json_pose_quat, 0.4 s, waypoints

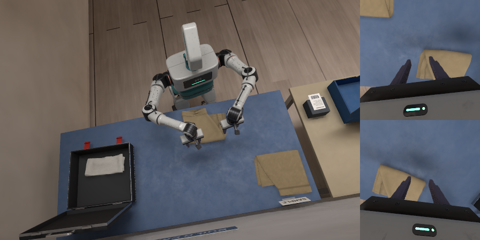R 532 -183 172, 0 0 -100, -1 -100 0, 62. L 533 62 172, 0 0 -100, 0 -100 0, 62. Base. Camera 920 -240 1556, -38 2 -92, 33 94 -12
{"right": {"position": [0.532, -0.183, 0.172], "rotation": [0.002, -1.000, 0.003, -0.001], "gripper": 0.062}, "left": {"position": [0.533, 0.062, 0.172], "rotation": [0.001, -1.000, 0.001, 0.000], "gripper": 0.062}, "base": [0.000, 0.000, 0.000]}

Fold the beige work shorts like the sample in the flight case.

{"right": {"position": [0.532, -0.182, 0.172], "rotation": [0.001, -1.000, 0.003, 0.000]}, "left": {"position": [0.533, 0.063, 0.172], "rotation": [-0.001, -1.000, 0.001, -0.001]}, "base": [0.000, 0.000, -0.133]}
